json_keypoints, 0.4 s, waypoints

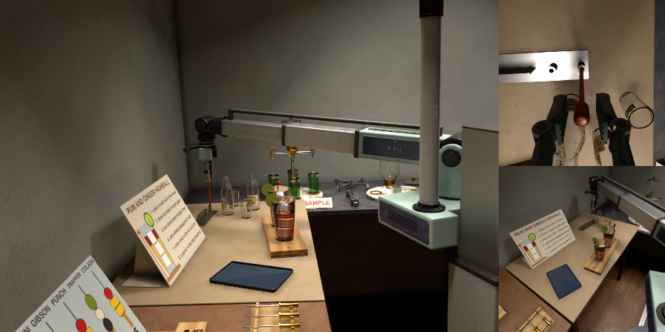R 829 634 157, 6 2 -100, 88 -47 4, 30. Base. Camera -1237 1023 614, 95 -26 -20, -28 -96 -6
{"arm": {"points": [822.0, 631.9, 276.4, 806.6, 645.4, 155.6, 850.7, 622.1, 157.7]}, "base": [0.0, 0.0, 0.000]}

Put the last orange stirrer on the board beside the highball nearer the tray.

{"arm": {"points": [821.9, 632.0, 276.2, 814.5, 641.2, 155.8, 842.7, 626.3, 157.1]}, "base": [-0.2, 0.1, 0.000]}
